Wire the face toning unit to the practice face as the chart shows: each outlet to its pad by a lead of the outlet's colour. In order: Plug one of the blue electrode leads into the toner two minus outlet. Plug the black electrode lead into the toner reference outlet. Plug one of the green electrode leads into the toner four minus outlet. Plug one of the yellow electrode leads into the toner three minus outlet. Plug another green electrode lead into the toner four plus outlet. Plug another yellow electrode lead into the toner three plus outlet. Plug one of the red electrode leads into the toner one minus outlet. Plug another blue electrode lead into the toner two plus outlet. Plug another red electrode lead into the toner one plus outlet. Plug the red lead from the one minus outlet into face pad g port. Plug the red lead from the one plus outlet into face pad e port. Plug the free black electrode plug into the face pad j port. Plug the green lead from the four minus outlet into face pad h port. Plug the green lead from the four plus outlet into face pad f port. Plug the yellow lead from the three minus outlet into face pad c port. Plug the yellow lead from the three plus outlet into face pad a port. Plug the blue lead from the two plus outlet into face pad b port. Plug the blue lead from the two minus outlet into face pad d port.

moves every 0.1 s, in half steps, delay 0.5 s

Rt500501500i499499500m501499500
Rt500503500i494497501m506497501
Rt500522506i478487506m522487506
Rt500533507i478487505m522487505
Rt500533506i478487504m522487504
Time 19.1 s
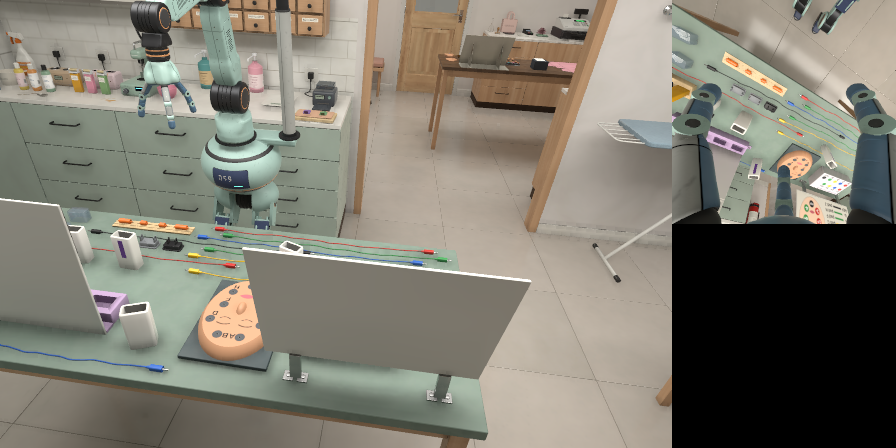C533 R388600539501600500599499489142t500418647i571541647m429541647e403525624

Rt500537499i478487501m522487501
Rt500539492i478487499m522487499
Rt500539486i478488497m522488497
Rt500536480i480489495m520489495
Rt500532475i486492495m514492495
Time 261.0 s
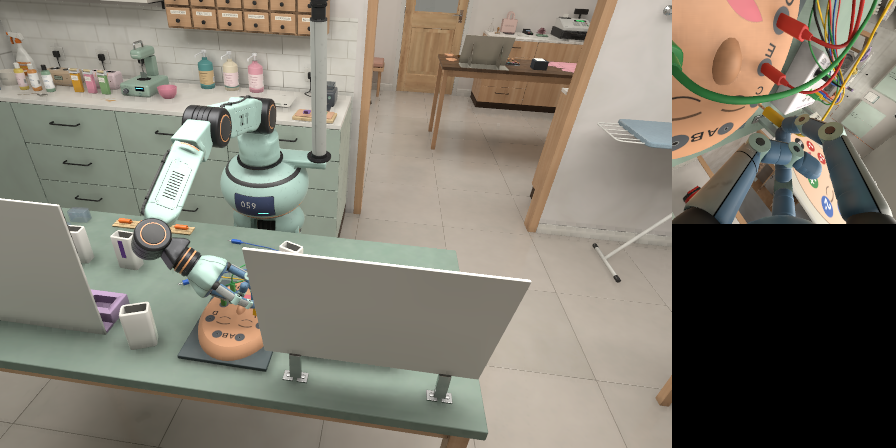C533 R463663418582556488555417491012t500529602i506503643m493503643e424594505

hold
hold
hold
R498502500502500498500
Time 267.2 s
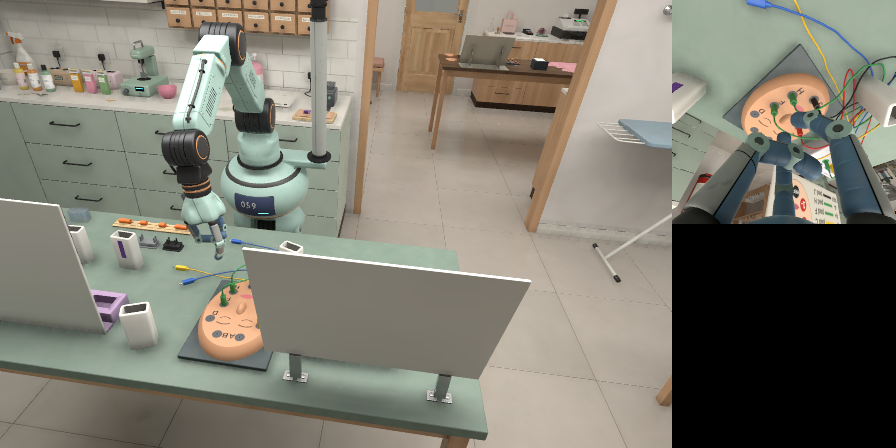C533 R436650446510599489598492520026t500529602i515509647m485509646e433549529

R481568535490486547500
R482570527491486545500
R487562516493488535500
R490550508493492523500
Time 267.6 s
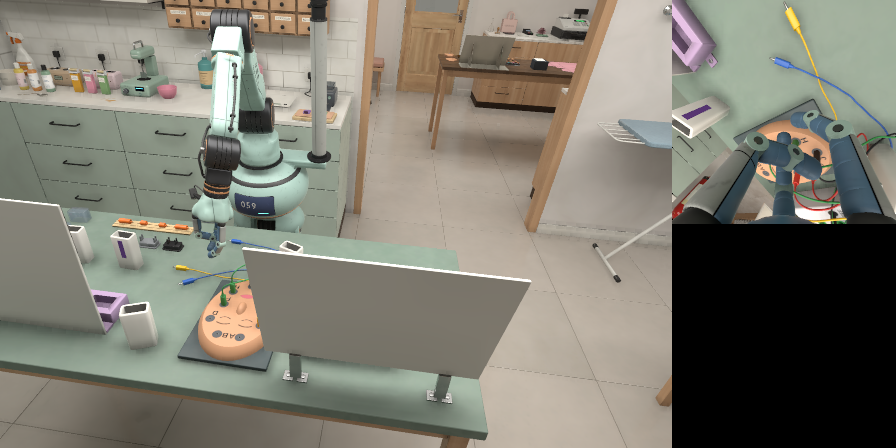C533 R428659459476595482591529529026t500529602i515509647m485509646e439543536

R493534503496496511500
R494524501
R496514501500500502500
R498510502
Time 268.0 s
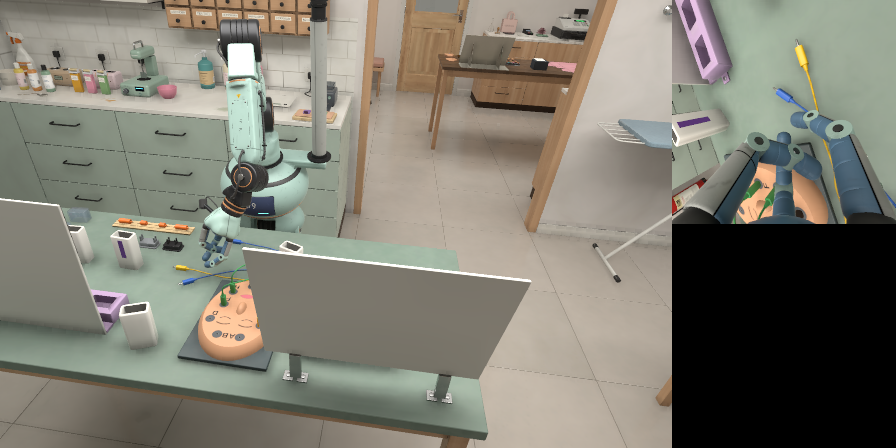C533 R423672466449582473574558535026t500529602i515509647m485509646e445547531

R498506500
hold
R500500500
hold
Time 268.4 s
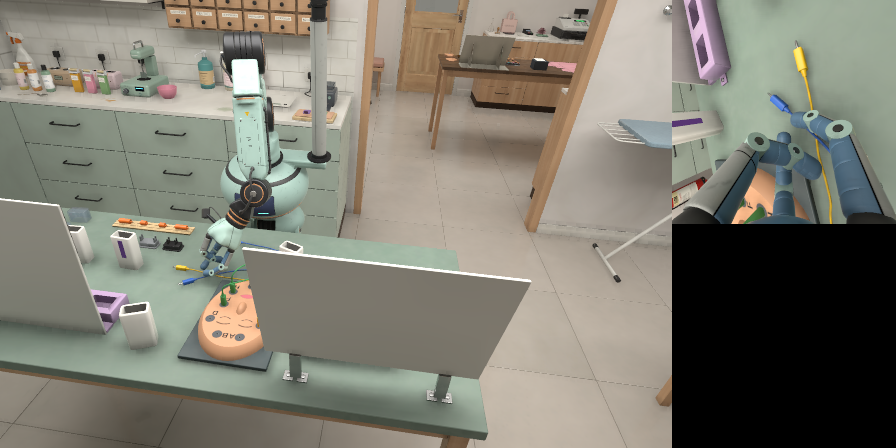C533 R421679466444577470568564536026t500529602i515509647m485509646e447553525

R498502500
R485512493500498500500
R472522488500496500500
R472526488
R482522490500498500500
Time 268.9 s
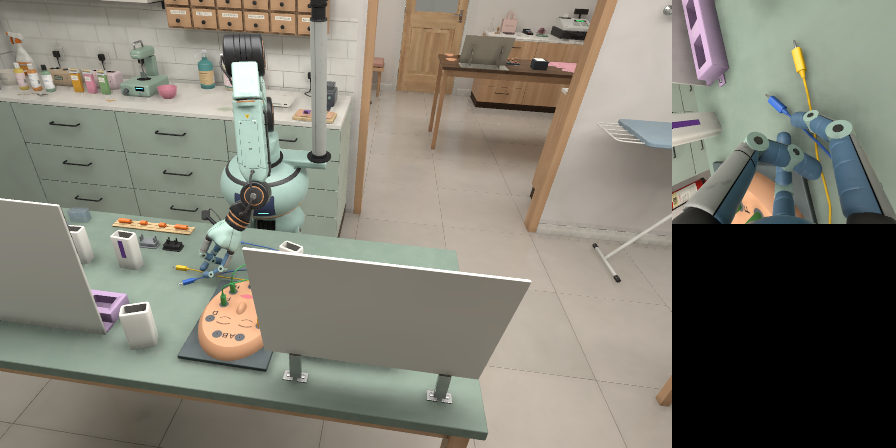C533 R421680466443577470568564536026t500529602i515509647m485509646e447555524

R493512496
hold
R498504500i502504502m499504502
Ri503506502m499506502
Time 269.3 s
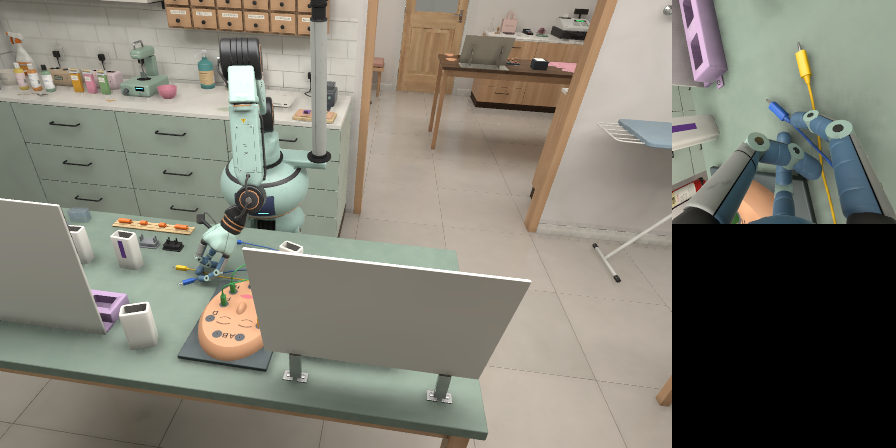C533 R417683465444577469567564537026t500529602i515509647m485509646e446556522

Ri491498500m510498500
Ri481492489m520492488
Ri482492489m518492488
Ri488496492m512496491
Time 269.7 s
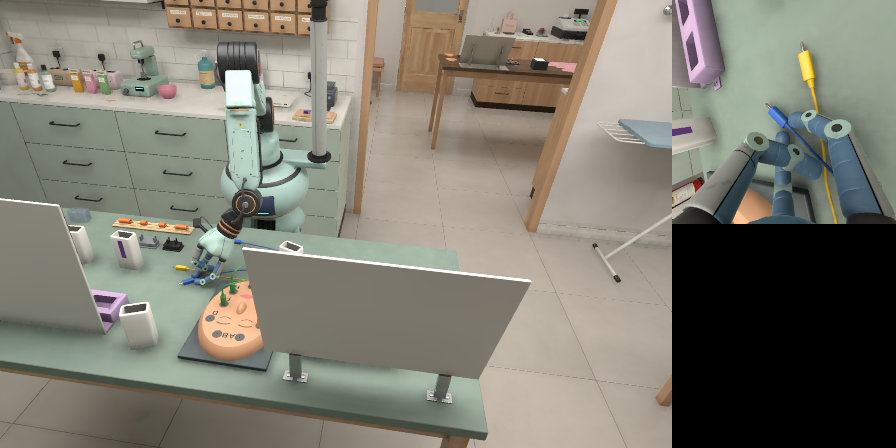C533 R415685464444577469567564537024t500529602i514506646m485506646e444558521

Ri490500495m510500494
hold
Rm510501496
hold
hold
